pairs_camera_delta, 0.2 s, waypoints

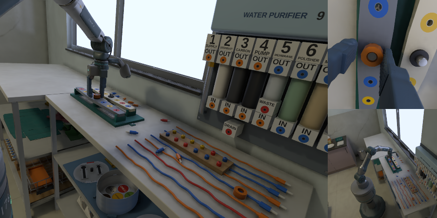R -322 -71 943, -14 93 33, 79 -9 60, 41. Base. Camera 1197, 15 -93 -33

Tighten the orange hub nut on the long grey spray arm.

position x=+3 y=-11 z=-4 rotation rx=-0.3 ry=+0.2 rz=+0.0 grip=+3 | base forward=+1 left=+1 turn_left=+0.0
